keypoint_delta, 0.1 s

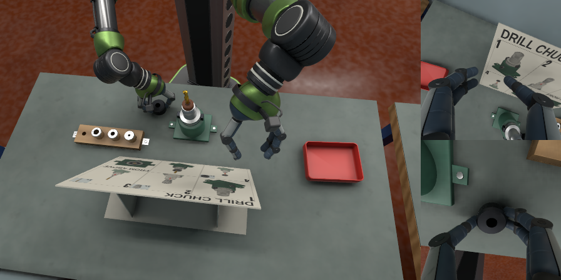R -201 742 433, 0 100 0, -99 0 -15, 40, tips 0 -29 144, 12 29 146, -12 28 146. L 72 488 174, 3 86 -50, -99 -6 -16, 44, tips 0 32 145, 12 -30 147, -12 -30 147. Base. Camera 762, -3 93 38, 100 3 0

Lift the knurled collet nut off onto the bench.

R500499500506499501496500499t500497500i500503500m500503500 L500500500495499499504500501t500500500i500500500m500500500 B500500500
